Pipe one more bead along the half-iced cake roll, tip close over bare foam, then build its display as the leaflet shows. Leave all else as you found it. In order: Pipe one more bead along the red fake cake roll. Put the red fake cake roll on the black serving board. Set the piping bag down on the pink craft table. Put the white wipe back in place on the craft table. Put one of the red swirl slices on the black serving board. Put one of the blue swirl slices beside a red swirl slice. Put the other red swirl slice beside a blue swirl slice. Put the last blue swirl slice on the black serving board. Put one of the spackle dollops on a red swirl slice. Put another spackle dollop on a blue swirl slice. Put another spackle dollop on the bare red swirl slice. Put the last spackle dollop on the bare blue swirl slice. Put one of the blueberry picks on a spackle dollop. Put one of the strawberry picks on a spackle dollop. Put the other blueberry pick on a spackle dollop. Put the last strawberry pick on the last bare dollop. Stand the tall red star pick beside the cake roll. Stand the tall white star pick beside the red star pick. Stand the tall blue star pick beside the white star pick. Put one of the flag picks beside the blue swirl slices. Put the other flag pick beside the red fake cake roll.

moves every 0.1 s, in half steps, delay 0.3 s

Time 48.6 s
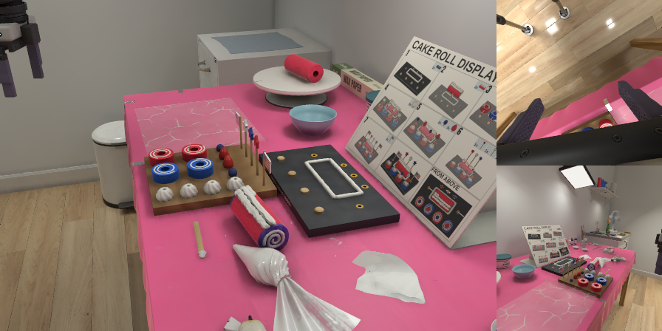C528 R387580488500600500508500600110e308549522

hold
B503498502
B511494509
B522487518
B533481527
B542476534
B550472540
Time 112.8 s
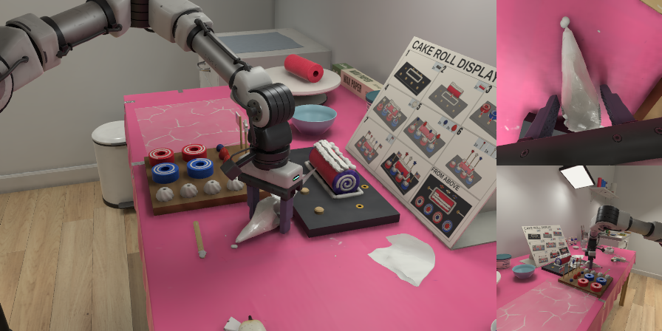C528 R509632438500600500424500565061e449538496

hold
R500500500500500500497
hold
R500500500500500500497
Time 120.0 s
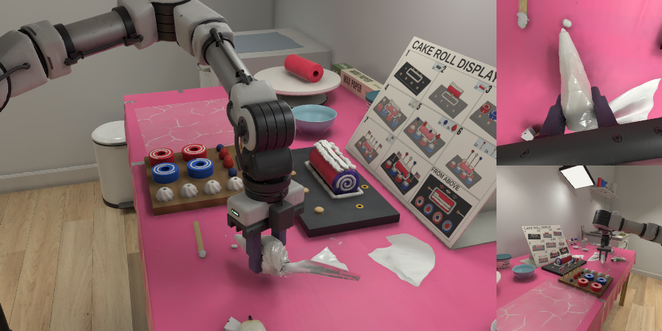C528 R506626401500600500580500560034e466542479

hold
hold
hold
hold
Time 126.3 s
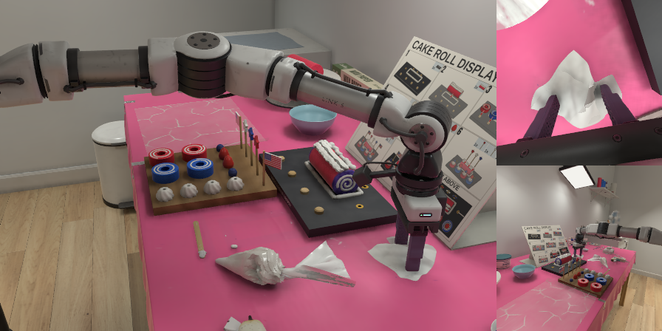C528 R566632413501600500504500600059e483557446

hold
hold
hold
R497504499
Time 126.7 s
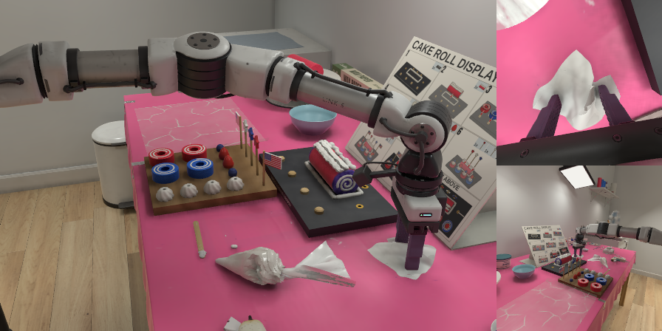C528 R566632413500600500504500600056e483558446

R494504494501490502500
R488504485501480502500
R481504477500470500500
R478504476500466500500
R478504474500464500500
R478504474500464500500
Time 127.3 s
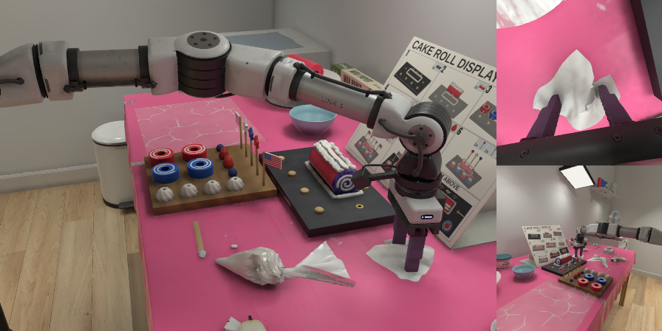C528 R564631411500600500495500600056e483557446

R478504474500464500500
R478504476499466503500
R481506477499468503500
R484506480500474500500
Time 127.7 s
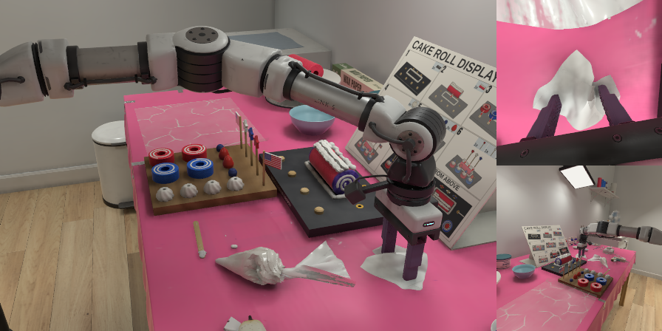C528 R560631406501600500470500596056e482556449

R489504487500484500500e499484498
Re501484496
R499494496
R499478496
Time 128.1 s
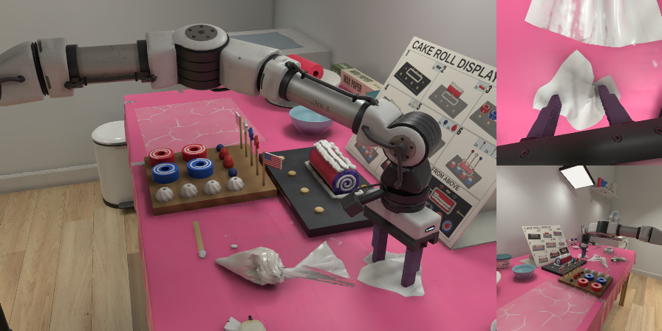C528 R557632402501600500452500588056e482555449

R499456498
R500440500
R500438500
R500450500e494468502
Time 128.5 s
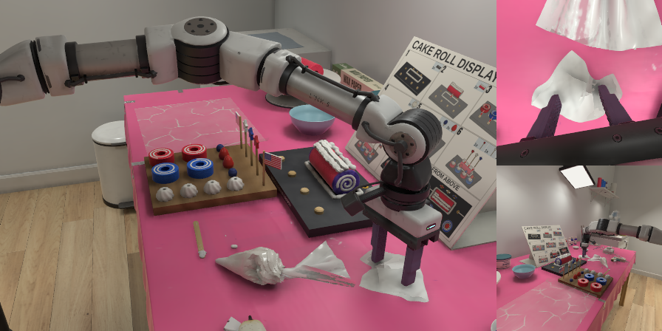C528 R557629401500600500451500587056e482552449

R501470502
hold
R500500500
hold
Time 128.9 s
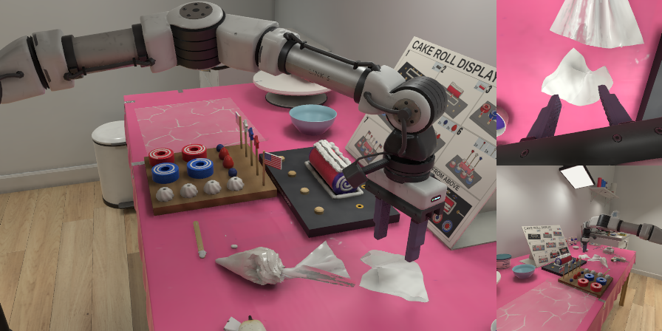C528 R556619402500600500451500587056e481546450

hold
R496480506
R486460516500502500500
R469448537500504500500
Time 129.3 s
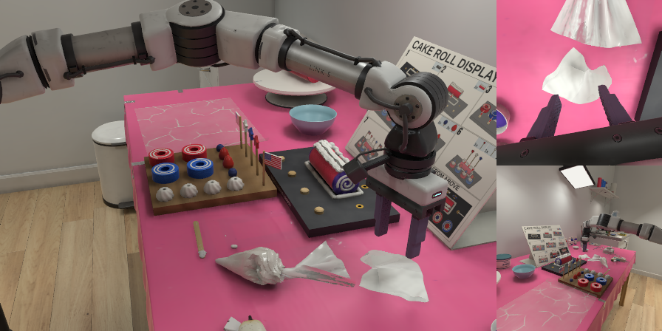C528 R557617402500600500451500587056e481545450

R450450556500506500511
R436460576e451454594
R428470583500504500500e442456598
R425480587498506501500e435464596
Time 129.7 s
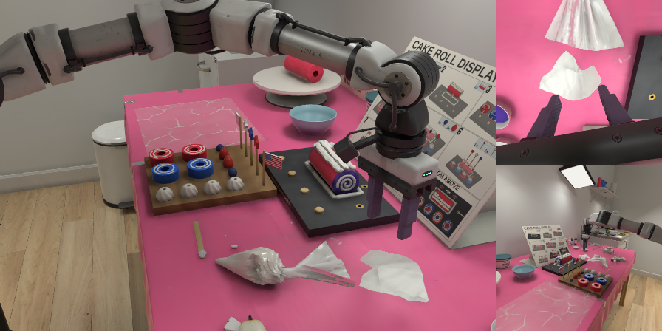C528 R552610406500600500452500588056e479541455

R423486587499506503500e432472588
R423490587501506502500e424474585
R423490587501506502500
R423490587501506502500e419506582
